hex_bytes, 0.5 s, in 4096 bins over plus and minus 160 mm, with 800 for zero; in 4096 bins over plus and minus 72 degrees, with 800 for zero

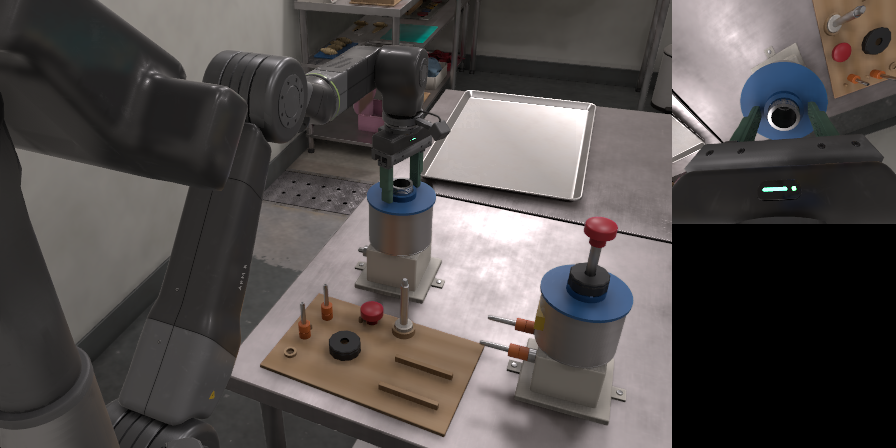R 100 586 1005, 0 100 0, -71 0 -70, 68. Base. Camera 791, -2 55 84, 100 4 0

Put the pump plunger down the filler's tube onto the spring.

86886E5767FD80183562D800800800
